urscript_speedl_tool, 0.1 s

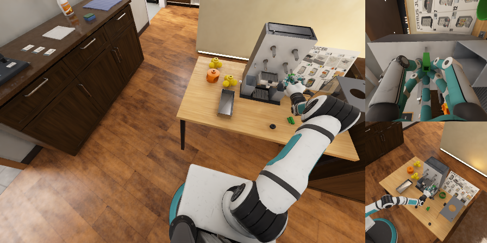R 700 610 706, 18 0 98, -81 57 15, 13, tips 0 -22 145, 21 -4 145, 5 6 146, -8 12 145, -7 -3 146. Base. Head 16 58. Camera 816, 0 85 53, 100 0 0

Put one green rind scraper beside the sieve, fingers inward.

speedl(in_tool([-0.006, 0.000, 0.030, 0.00, 0.00, 0.00]), a=5)
rq_move(254)
set_thumb([0.000, 0.000, 0.000])
set_index([0.000, 0.000, 0.000])
set_middle([0.000, 0.000, 0.000])
set_ring([0.000, 0.000, 0.000])
set_little([0.000, 0.000, 0.000])
set_base([0.000, 0.000, 0.00])
set_head([0.00, 0.00])
